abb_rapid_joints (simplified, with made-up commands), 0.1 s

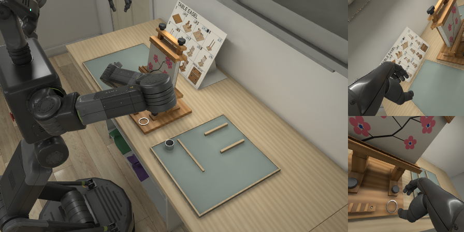R joints 106 30 -113 134 59 -93 131, 367 -116 973, 1 1 -100, 91 -42 1, 46, tips 15 16 124, 24 77 125, 7 78 126, -10 40 66, -21 39 60. L joints 117 66 -91 90 103 -75 -4, 497 344 1190, 0 0 -100, -87 50 0, 37, tips 15 -21 124, 21 -73 125, 4 -73 125, -12 -73 122, -27 -75 109. Torso joints 322. Base. Camera -40 -1010 1887, 37 61 -70, 85 -53 0
T_ROB_R: MoveAbsJ [106.4,29.9,-113.2,134.3,59.0,-93.3,131.3], v10, fine, tool0;
T_ROB_R: g_MoveTo 46.1;
T_ROB_R: Set_thumb [15.1,16.4,123.9];
T_ROB_R: Set_index [23.5,77.2,125.0];
T_ROB_R: Set_middle [6.7,77.8,125.5];
T_ROB_R: Set_ring [-10.2,40.2,66.0];
T_ROB_R: Set_little [-21.5,38.7,59.7];
T_ROB_L: MoveAbsJ [116.7,65.7,-90.9,90.0,103.1,-75.3,-3.6], v10, fine, tool0;
T_ROB_L: g_MoveTo 36.8;
T_ROB_L: Set_thumb [15.0,-21.1,124.3];
T_ROB_L: Set_index [21.0,-72.9,125.4];
T_ROB_L: Set_middle [3.7,-72.8,125.4];
T_ROB_L: Set_ring [-12.0,-73.4,121.8];
T_ROB_L: Set_little [-27.2,-75.2,109.5];
Set_torso [322.4];
Set_base [0.0,0.0,0.0];

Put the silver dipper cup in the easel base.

T_ROB_R: MoveAbsJ [106.4,34.9,-113.7,133.1,62.6,-97.7,136.7], v300, fine, tool0;
T_ROB_R: Set_thumb [15.3,16.7,123.8];
T_ROB_R: Set_index [23.5,77.0,124.9];
T_ROB_R: Set_middle [6.7,78.0,125.6];
T_ROB_R: Set_ring [-10.2,40.2,66.1];
T_ROB_R: Set_little [-21.2,38.8,59.8];
T_ROB_L: MoveAbsJ [116.7,65.7,-90.9,90.0,103.1,-75.2,-3.7], v10, fine, tool0;
T_ROB_L: g_MoveTo 37.1;
T_ROB_L: Set_thumb [14.9,-21.2,124.3];
T_ROB_L: Set_index [21.0,-72.3,125.4];
T_ROB_L: Set_ring [-11.9,-73.8,121.9];
T_ROB_L: Set_little [-27.6,-75.0,109.4];
Set_base [-0.2,0.1,0.0];
